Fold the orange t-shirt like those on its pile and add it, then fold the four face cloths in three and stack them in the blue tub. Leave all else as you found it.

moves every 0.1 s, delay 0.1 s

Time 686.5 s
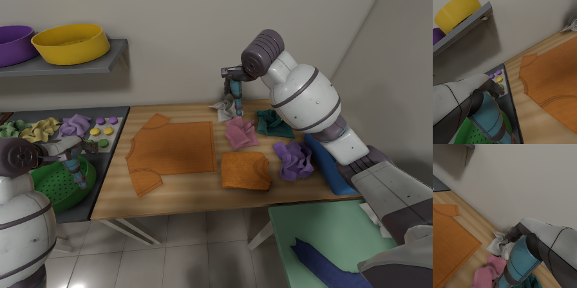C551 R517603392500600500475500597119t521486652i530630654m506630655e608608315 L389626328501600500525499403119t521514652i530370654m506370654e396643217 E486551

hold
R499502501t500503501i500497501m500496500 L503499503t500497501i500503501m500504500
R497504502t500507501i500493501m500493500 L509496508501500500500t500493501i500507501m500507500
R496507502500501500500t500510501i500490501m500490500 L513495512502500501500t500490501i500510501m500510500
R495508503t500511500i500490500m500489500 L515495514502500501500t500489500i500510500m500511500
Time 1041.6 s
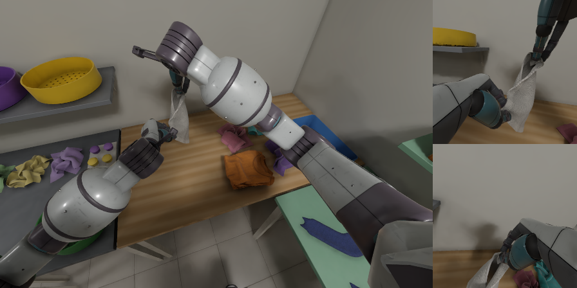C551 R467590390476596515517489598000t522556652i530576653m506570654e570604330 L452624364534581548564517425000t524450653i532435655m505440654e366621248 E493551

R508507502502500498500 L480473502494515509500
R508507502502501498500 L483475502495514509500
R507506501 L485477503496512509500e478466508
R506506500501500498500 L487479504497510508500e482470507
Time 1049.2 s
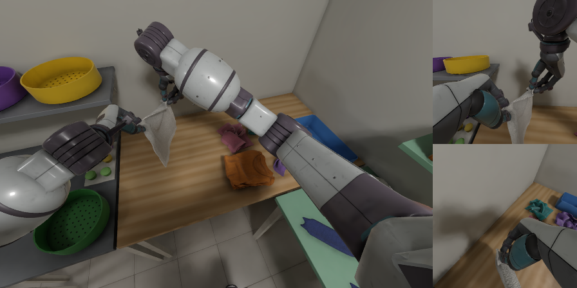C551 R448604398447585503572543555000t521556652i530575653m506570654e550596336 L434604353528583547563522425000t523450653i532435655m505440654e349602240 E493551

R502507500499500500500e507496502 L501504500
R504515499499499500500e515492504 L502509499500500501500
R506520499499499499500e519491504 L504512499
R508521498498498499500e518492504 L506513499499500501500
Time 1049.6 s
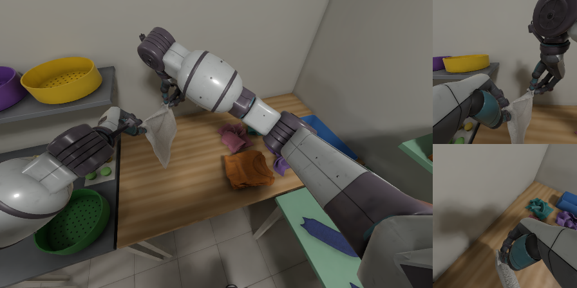C551 R449610397448585502572543555000t521556652i530575653m506570654e555593337 L435608353527584547562522425000t523450653i532435655m505440654e350603239 E493551

R510523498498497498500e517499500 L506514499499500501500
R513527496499496497500e517507496 L507517498499500501500
R519531492502493496500e524511492 L509519497499501502500
R525532490504489495500 L511521496499501502500
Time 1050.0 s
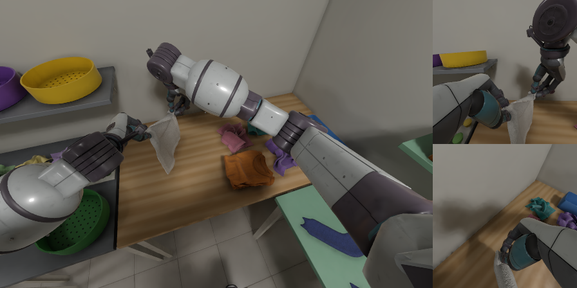C551 R455621395452588498570540559000t522556652i530575653m506570654e564595336 L438615352526585546561522424000t523450653i532435655m505440654e352607239 E493551

R528529489506487494500 L514521495499501501500
R526526489506486494500 L515522494
R521520491507484495500 L517521493500501500500
R516516492507484496500 L517521492500501500500e509513497
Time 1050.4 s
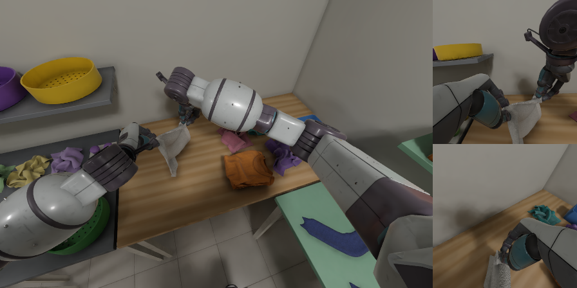C551 R466633391460592497558528576000t522556652i530576653m506570654e577598332 L444624350526586545560522423000t523450653i532435655m505440654e356613238 E493551

R512512494506485497500 L517520492500502500500
R510510495506485497500 L516519493500502500500
R508507497506486497500e517502493 L514516494500502500500
R506506497505488497500 L513514494500502500500
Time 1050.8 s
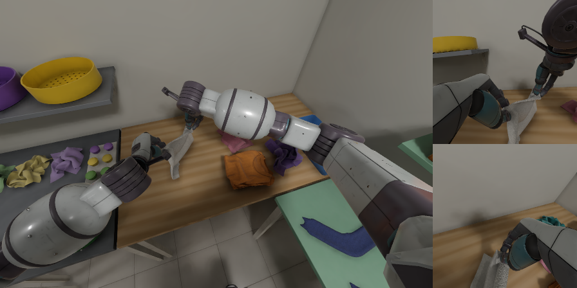C551 R471637389465594498541518589000t522556652i530576653m506570654e587599329 L451632347527586544558522422000t523450653i532435655m505440654e360618236 E493551

R504503498504490498500 L511513494500503500500
R502502499503492498500 L509511496
R501501499503493499500 L507508497500502500500
R500501500503494499500 L506507497
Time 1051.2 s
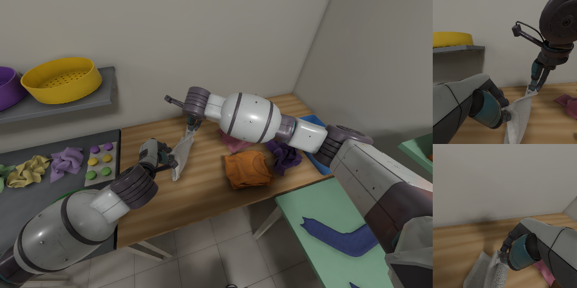C551 R472638388469595498530512595000t522556652i530576653m506570654e591598328 L455636345528586543555522420000t523450653i532435655m505440654e362621235 E493551

L504505498
R500500500
hold
hold
hold
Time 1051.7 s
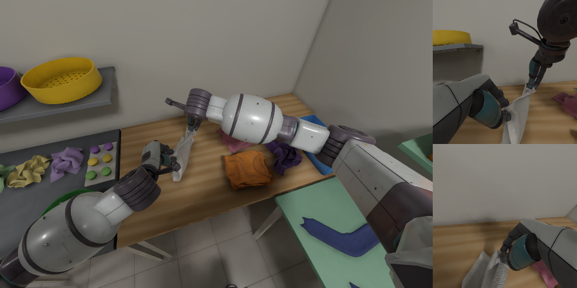C551 R472638388469595499527510596000t522556652i530576653m506570654e591598328 L456638345529586543555522419000t523450653i532435655m505440654e363621234 E493551

hold
R500500500500499500500e496513494
Re491528486
Re487535482
R499499500e485534481
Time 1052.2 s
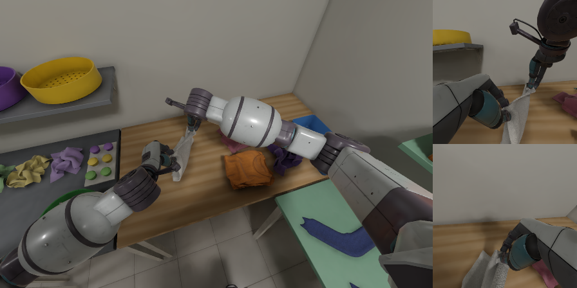C551 R472638388469595498527510596000t522556652i530576653m506570654e588607323 L456637344529586543555522419000t523450653i532435655m505440654e363621234 E493551

Re482534480
Re481533478
Re479532478
Re477530478
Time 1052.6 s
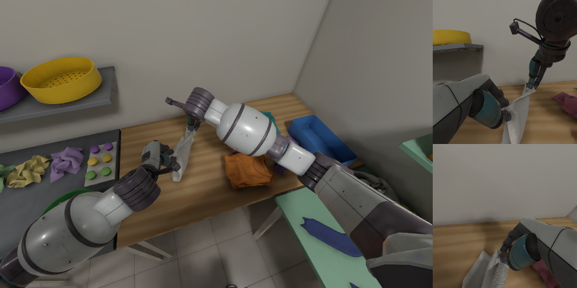C551 R472638388469595498526510596000t522556652i530576653m506570654e581621314 L456637345529586543555522419000t523450653i532435655m505440654e363621234 E493551

Re475530477
Re473527477
Re472526476
Re470524476
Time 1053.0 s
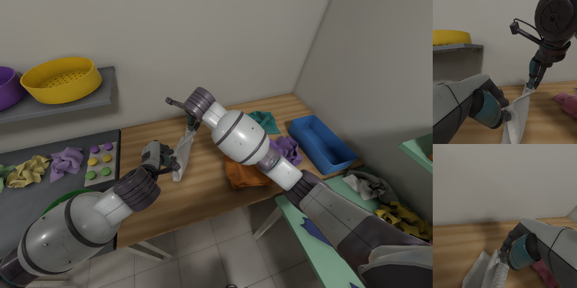C551 R472638388469595498526511596000t522556652i530576653m506570654e569632304 L456637345529586543555522419000t523450653i532435655m505440654e363621234 E493551

Re472520479
hold
hold
hold
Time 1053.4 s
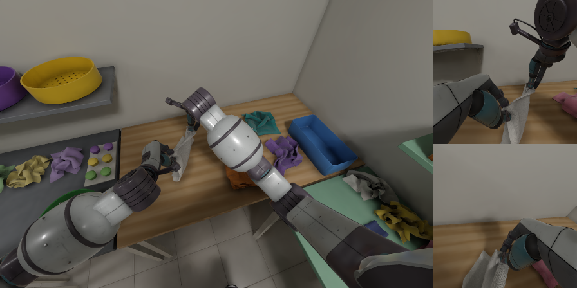C551 R472638388469595499527510596000t522556652i530576653m506570654e563637299 L456637345529586543555522419000t523450653i532435655m505440654e363621234 E493551

L500500500
hold
hold
hold
hold
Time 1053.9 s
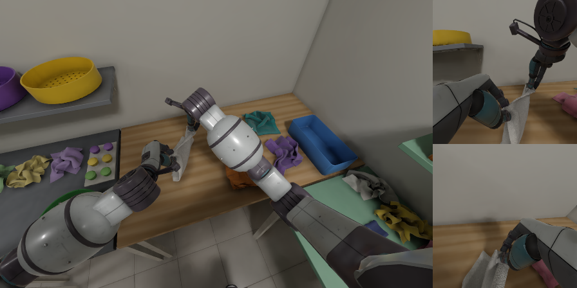C551 R472638388469595499527510596000t522556652i530576653m506570654e563637299 L456637344529586543555522419000t523450653i532435655m505440654e363621234 E493551

R505505498500501500500e508500499 L503505498500501500500e499499500
R509510495500502500500e514502495 L507510496e501501498
R514515491500503500500e515506488 L511514494500502500500
R517517489500504500500e515509483 L513516492500503500500
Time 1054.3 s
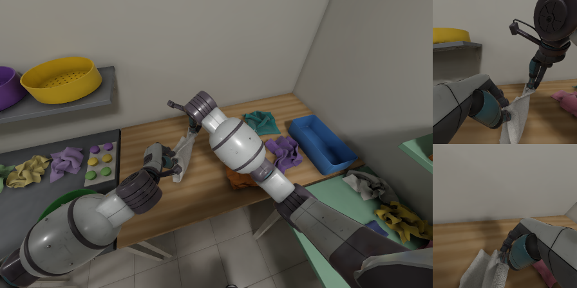C551 R475642386469595500529510595000t522556652i530576653m506570654e567638297 L458641343529586542554522419000t523450653i532435655m505440654e363622233 E493551

R521522486500505500500e518512478 L516521489500504500500
R524525483500506500500e520512475 L517522487500504500500
R524526481500505500500 L519523484500504503500
R524524481500504500500 L519521483500504507500
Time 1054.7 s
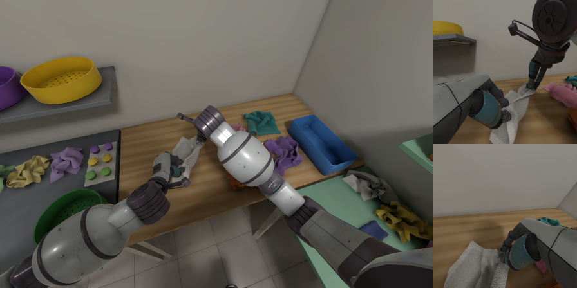C551 R485652380469595502537510593000t522556652i530576653m506570655e575643286 L466650338530586541549523416000t523450653i532435655m505440654e366626230 E493551

R521521482500503500500 L517518484500504509500
R518518484500503500500 L515515486500503509500
R514515487 L511512488501503507500
R510512490 L508509491500502505500
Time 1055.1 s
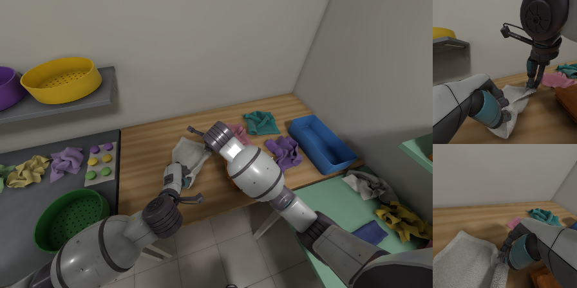C551 R493660373469595503540510591000t522556652i530576653m506570655e582647277 L471657332522589540541529414000t523450653i532435655m505440654e371631229 E493551

R505506495500501499500 L504504495500501503500
R501502498
hold
hold
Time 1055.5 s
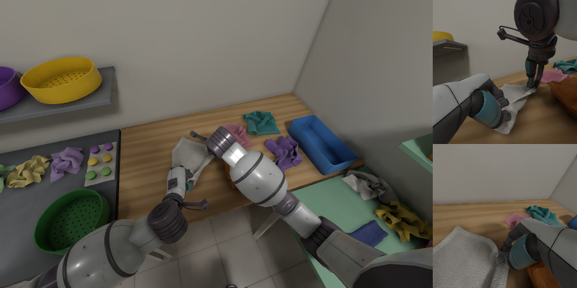C551 R494661372470595504541510591000t522556652i530576653m506570655e583647275 L472658330520590540540530413000t523450653i532435655m505440654e373632228 E493551

L500500500
Rt503525488i500484494m501491495
Rt501505496i500496498m500502498
Rt500478502i500511501m500515500
Rt499467502i499517501m500519500
Rt500465502i500518502m500519501
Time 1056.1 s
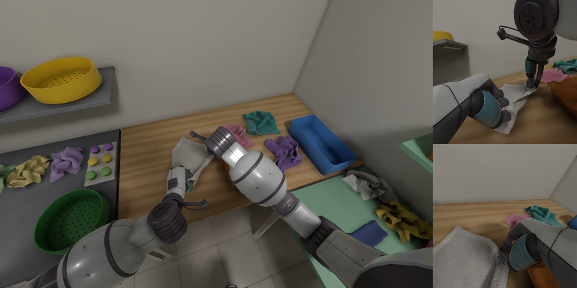C551 R494661372470595504541510591012t522547652i530581654m506579654e583647275 L472658330520590540540530413000t523450653i532435655m505440654e373632228 E493551

Rt500482500i500509500
Rt500495499i500502500
Rt500501500m500501500
hold
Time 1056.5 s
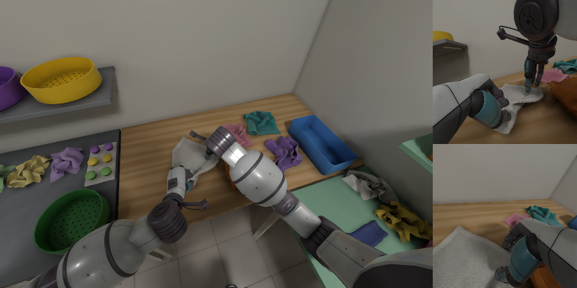C551 R494661372470595504541510591051t522522653i530593654m506594655e583647275 L472658330520590540540530413000t523450653i532435655m505440654e373632228 E493551

hold
hold
hold
R501498501500499500500
R501493502500496499500
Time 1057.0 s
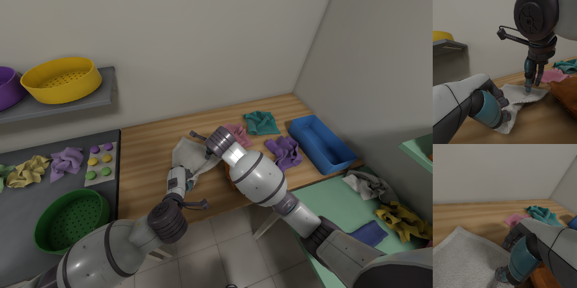C551 R494661372470595504541510591050t522523653i530593655m506594655e583647275 L472658330520590540540530413000t523450653i532435655m505440654e373632228 E493551

R502488504501494499500
R502485505501492498500e510491513
R502485505501491497500e511490514
R502484504502490497500e511489514
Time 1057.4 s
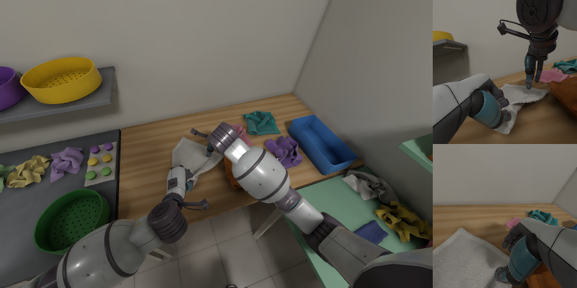C551 R495656373472596502532508594050t522523653i530593655m506594655e587644280 L472658330520590540540530413000t523450653i532435655m505440654e373632228 E493551

R502488503502489497500
R502492502502487498500
R501495502502485498500
R501497501502484498500
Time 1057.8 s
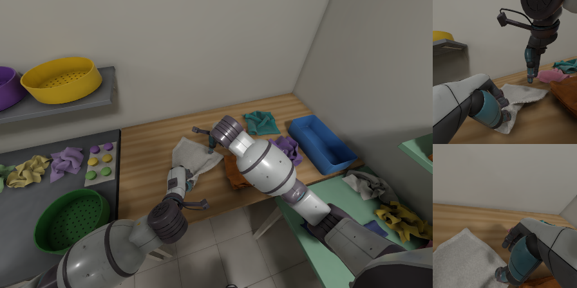C551 R495652374476597500516503599050t522523653i530593655m506594655e593640284 L472658330520590540540530413000t523450653i532435655m505440654e373632228 E493551

R501497501502483498500
R501497501502481498500
R501497501502480498500
R501498501503481499500
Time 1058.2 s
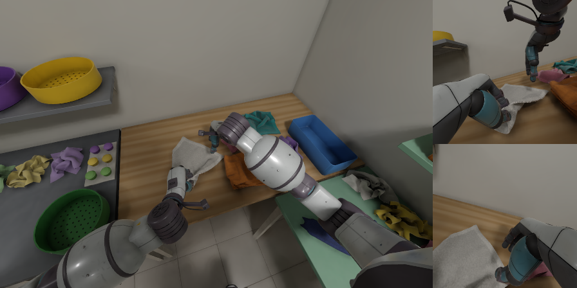C551 R496650375480598498489500599050t522523653i530593655m506594655e601635287 L472658330520590540540530413000t523450653i532435655m505440654e373632228 E493551

R500498501503481499500e520485508
R501499501502482498500
R501499501502483498500
R500499500502484499500
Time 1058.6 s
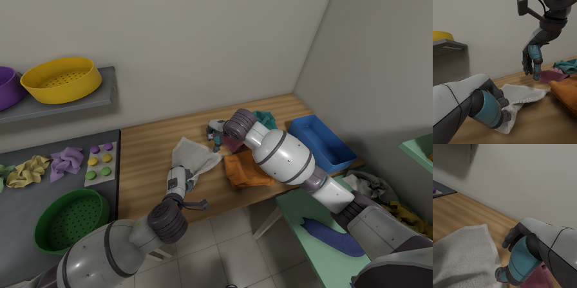C551 R496650375485599497463497593050t522523653i530593655m506594655e607628290 L472658330520590540540530413000t523450653i532435655m505440654e372632228 E493551

R500499500502485499500
R500499500501487499500
R500499500501489499500
R500500500501491499500
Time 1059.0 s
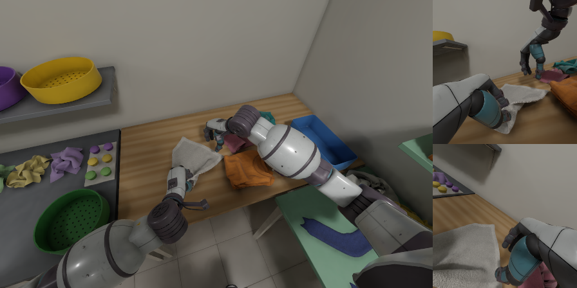C551 R496649375488599497444496583050t522523653i530593655m506594655e611624293 L472658330520590540540530413000t523450653i532435655m505440654e373632228 E493551

R500500500501492500500
R500500500501492500500
R500500500501494499500
hold
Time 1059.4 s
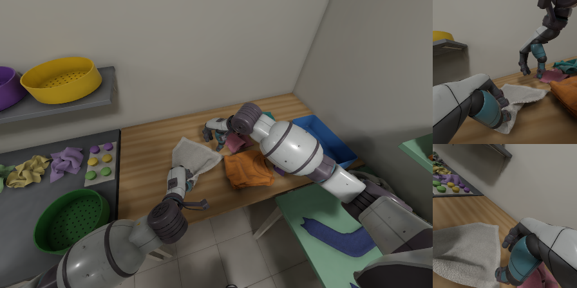C551 R496649375489599497435495575050t522523653i530593655m506594655e613622295 L472658330520590540540530413000t523450653i532435655m505440654e373632228 E493551

hold
hold
R498502499500497500500 L496500499500502501500
R496504497500494499500 L492501499499504502500e486487502
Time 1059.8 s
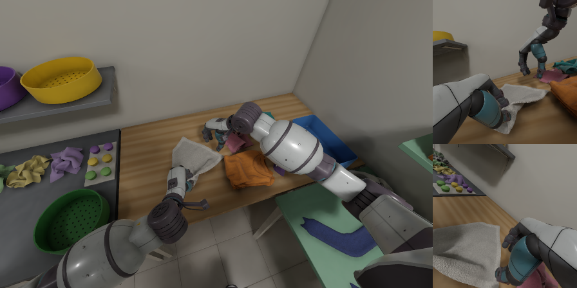C551 R496649375490599497433495574050t522523653i530593655m506594655e613622295 L472658330520590540540530413000t523450653i532435655m505440654e372631228 E493551

R494505496501492498500 L488501499498506502500
R492506496501490498500 L485501499498507502500
R490508494501487498500 L481502497498508503500
R490509494502485498500 L479501497497509504500
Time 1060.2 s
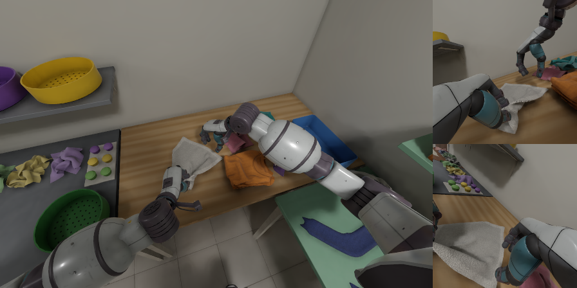C551 R494652373493600497424496565050t522523653i530593655m506594655e611621297 L467658330520591536531529409000t523450653i532435655m505440654e363622228 E493551

R489509493502484497500 L478501497497510504500
R489509493501484497500 L478501497497510504500e472466499
R490508494501486497500 L480502497498509503500e476468499
R492508495501488498500 L483501498498507503500
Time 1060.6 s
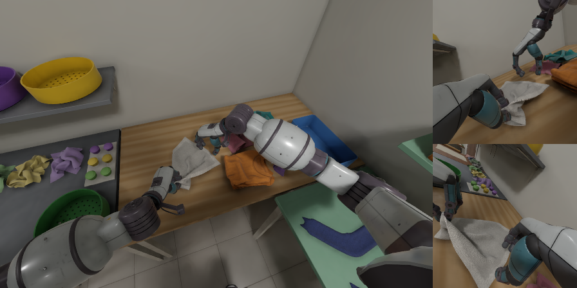C551 R489656370497600499411498546050t522523653i530593655m506594655e609619301 L458659328519594529516527405000t523450653i532435655m505440654e351609227 E493551

R494505496501491499500 L487500499498506502500
R496504496501493499500 L491501499498505502500
R498502498 L495501499
R499501500
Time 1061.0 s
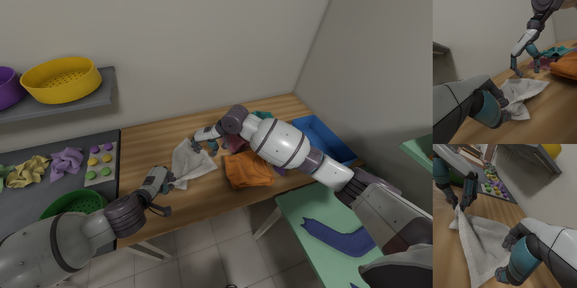C551 R487658368500600500406500534050t522523653i530593655m506594655e608618303 L453659327518595526508525403000t523450653i532435655m505440654e347603226 E493551

hold
hold
hold
R502500495
R503501490
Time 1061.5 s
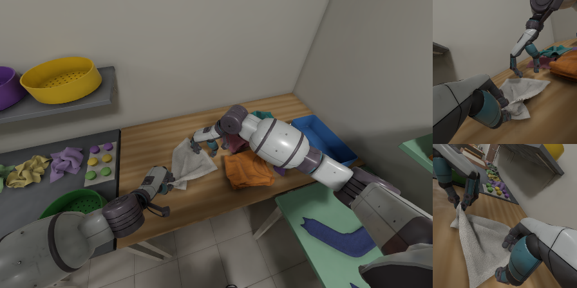C551 R487658368500600500406500534050t522523653i530593655m506594655e608619302 L453659327518595526508525403000t523450653i532435655m505440654e347603226 E493551

R505503486
R506505485500501500500
R506507484
R505508485499501500500
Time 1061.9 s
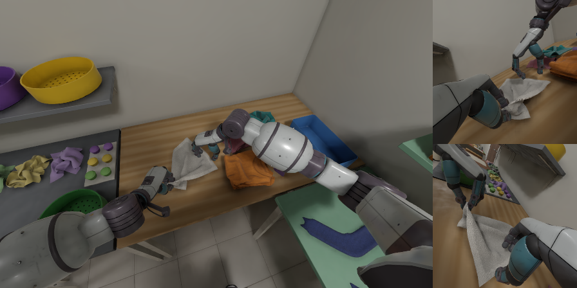C551 R489659363500600501406499535050t522523653i530593655m506594655e612620298 L453659327518595526508525403000t523450653i532435655m505440654e347603226 E493551

R504511488499501500500
R503512493500502500500
R501513497
R500513499
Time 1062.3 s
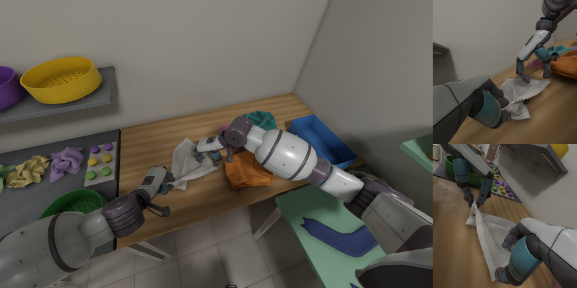C551 R491664358500600500407500537050t522523653i530593655m506594655e613621295 L453659327518595526508525403000t523450653i532435655m505440654e347603226 E493551

R500511500
R500509500
R500505500
hold
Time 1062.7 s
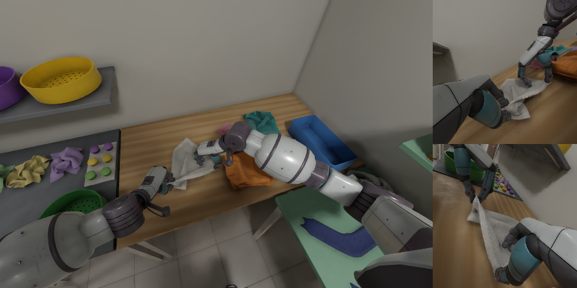C551 R490668358499600500407499537049t522522653i530592654m506593654e613622294 L453659327518595526508525403000t523450653i532435655m505440654e347603226 E493551

hold
R500503500
Rt499502500i500499500m500499500
Rt500505500i500495500m500495500 L501501501
R500503500 L502501502
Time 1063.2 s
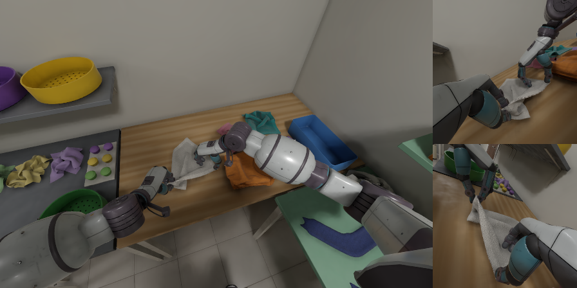C551 R490668359499600500407499537047t521524653i530591654m506592654e613622294 L453659327518595526508525403000t523450653i532435655m505440654e347603227 E493551

R500504500t500505500m500496500 L503502502
R500504500t500505500i500495500m500496500 L504502502
R500504500t500505500m500496500 L504502502
Rt500505500i500495500m500496501 L504501503
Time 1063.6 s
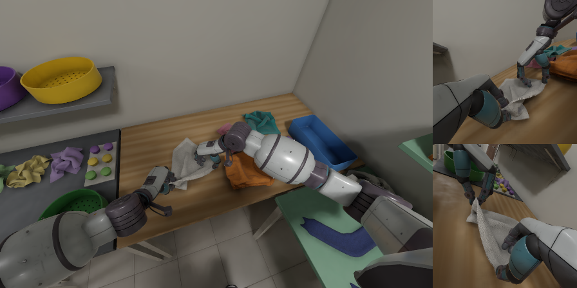C551 R490668359499600500407499537037t521528654i530586655m506586654e613623294 L455660328518595526508525403000t523450653i532435655m505440654e349605227 E493551

R500504500t500505500i500495500m500496501 L503501503
Rt500506500i500495500m500495500 L503502502
Rt500506500i500495500m500495500 L503502502
R501504500t500506500i500495500m500495500 L503502502
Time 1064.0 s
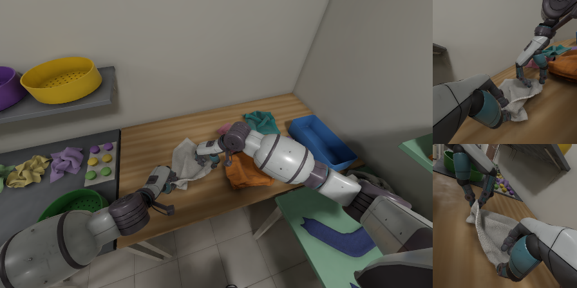C551 R490668359499600501407499537027t521534654i530581655m506581654e613623294 L456661329518595526508525403000t523450653i532435655m505440654e350606228 E493551

Rt500506500i500495500m500495500
R500504501t500506500i500494500m500495500 L501500501
Rt500506500i500494500m500495500
R500504500t500507499i500494500m500495500
